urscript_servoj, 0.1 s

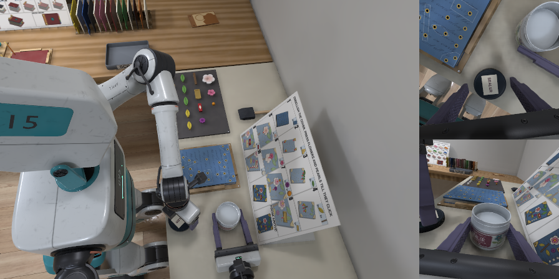R joints 74 64 -93 100 -21 49 -95, 443 -103 18, 2 95 -31, 100 -2 0, 78. L joints 132 -5 -110 104 -50 62 130, 292 -77 33, 0 0 -100, 62 -78 0, 98. Torso joints 205. Base. Camera 319 -290 898, 12 48 -87, 98 -18 3
servoj([1.2957, 1.1151, -1.6163, 1.7534, -0.3624, 0.8468, -1.6543]) # right
rq_move(100) # right
servoj([2.3002, -0.0891, -1.9244, 1.8224, -0.8743, 1.0801, 2.2673]) # left
rq_move(59) # left
set_torso([0.205])
set_base([0.000, 0.000, 0.0000])

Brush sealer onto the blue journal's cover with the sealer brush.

servoj([1.2988, 1.1142, -1.6183, 1.7535, -0.3661, 0.8466, -1.6489]) # right
rq_move(118) # right
servoj([2.3209, 0.0230, -1.9224, 1.8662, -0.8775, 1.1354, 2.1811]) # left
rq_move(139) # left
set_base([0.000, 0.000, -0.0002])
